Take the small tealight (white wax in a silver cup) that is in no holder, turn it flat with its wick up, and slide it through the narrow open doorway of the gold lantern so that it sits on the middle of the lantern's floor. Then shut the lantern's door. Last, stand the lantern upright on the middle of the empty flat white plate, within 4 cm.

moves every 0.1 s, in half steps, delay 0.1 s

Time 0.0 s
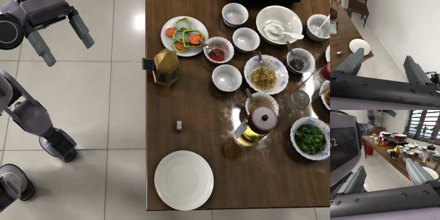C568 R399690256547506588586476455094e323735229 L459653341556540427435466432094e451678431

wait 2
L506500499502502501500
L515500497504506501500
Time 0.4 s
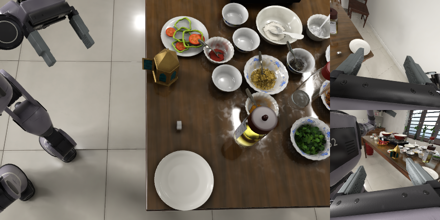C568 R399690256547506588586476455094e323735229 L459653341556540427435466432094e451678432

L525502494506508502500
L536506493507510503500
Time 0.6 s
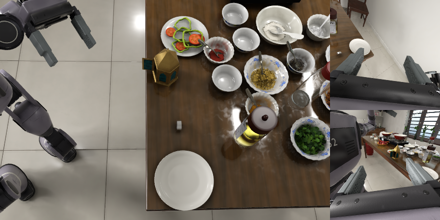C568 R399690256547506588586476455094e323735229 L461653341554541427434467432094e451678431

L547508489510514503500
L558514488512518504500
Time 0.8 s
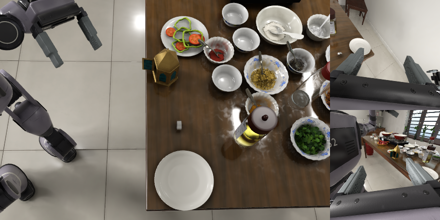C568 R399690256547506588586476455094e323735229 L464654340551544426432468434094e453680430

L570524487513520506500
L581536485515522504500e511518486
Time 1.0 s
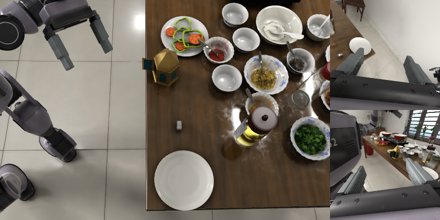C568 R399690256547506588586476455094e323735229 L471655339545548425428470437094e454681429

Re500498500 L588548483513522503500e519522482
L593562483514522501500e523528478
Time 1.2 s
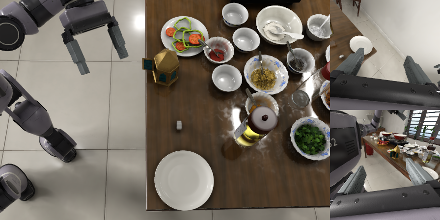C568 R399690256547506588586476455094e323735229 L479659337537554424423472442094e455683428

Re500498500 L599578482516524500500e522524476
L599598485516524500500e520524478
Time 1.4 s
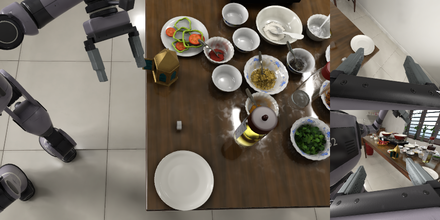C568 R399690256547506588586476455094e323735230 L489666335530558424419474448094e458685425

L596612490515524497500e518524478
L592626494517524495500e518520478
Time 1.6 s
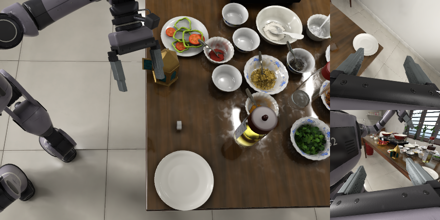C568 R399690256547506588586476455094e323735229 L500676334523562425414477454094e460688422

L582636499519524495500e516516477
L572640506519524492500e514522476
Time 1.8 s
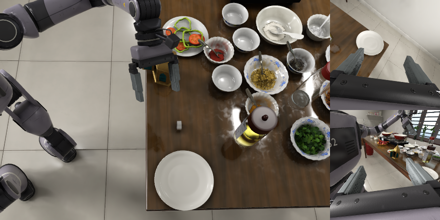C568 R399690256547506588586476455094e323735229 L510690333516567427410480462094e462691420

L561642513520524491500e514518476
L549638522520522491500e512516479
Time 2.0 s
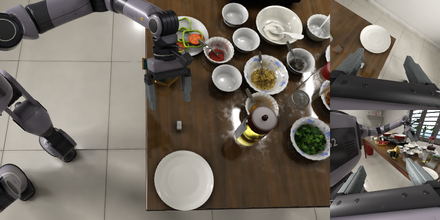C568 R399690256547506588586476455094e323735229 L518705333511572431406485469094e463693417

L538628526520522491500e512514479
L529618531519520492500e512514479
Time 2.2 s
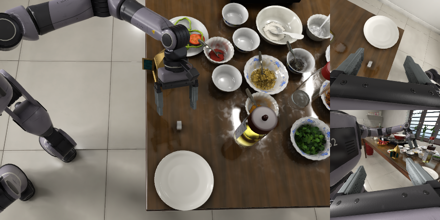C568 R399690256547506588586476455094e323735229 L524720335507576436403490477094e465695414

L523602532519518492500e507516482
L516584531516516493500e507510485
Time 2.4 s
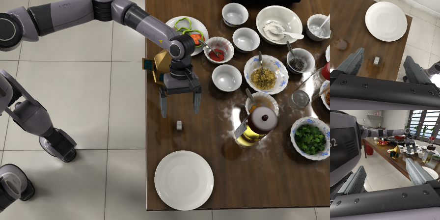C568 R399690256547506588586476455094e323735229 L527733338504580441401494484094e466697412

L512568527512514494500e503508490
L508548522509510495500e502506494
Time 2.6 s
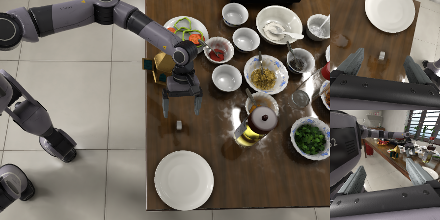C568 R399690256547506588586476455094e323735229 L529743342503584446400497490094e467698410

L504532514507506498500e501502496
L502514507504502498500
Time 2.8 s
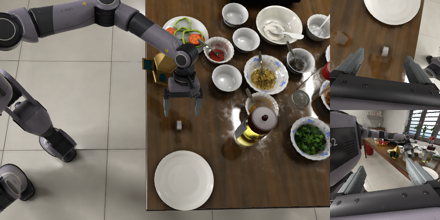C568 R399690256547506588586476455094e323735229 L530749344502586449400499495094e467699410

L502502501
hold
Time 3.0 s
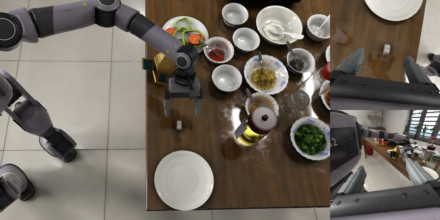C568 R399690256547506588586476455094e323735229 L530751345502586450400500496094e467699409

hold
hold
L495524493500502500460
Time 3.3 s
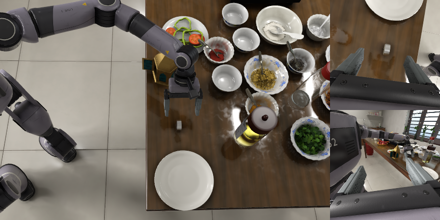C568 R399690256547506588586476455094e323735229 L531751345502587450400500496094e467699409

L493546487500504500460
L494546485500502500460
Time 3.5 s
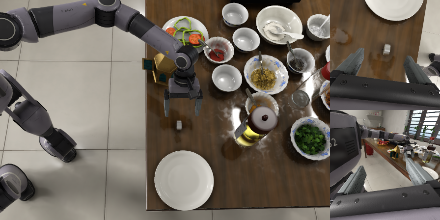C568 R399690256547506588586476455094e323735229 L530752345502587450400500496094e467699409

L496532486500502500500
L497526488500500500468
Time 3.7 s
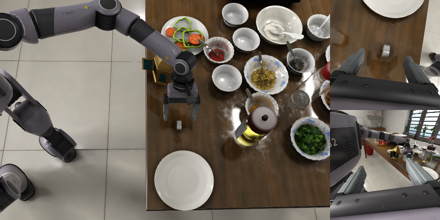C568 R399690256547506588586476455094e323735229 L530758343502587450400500497076e467701408

L500524487
L501516493
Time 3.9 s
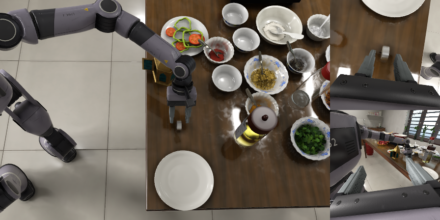C568 R399690256547506588586476455094e323735229 L529761341501587450400500498044e468702406

L501506498
hold
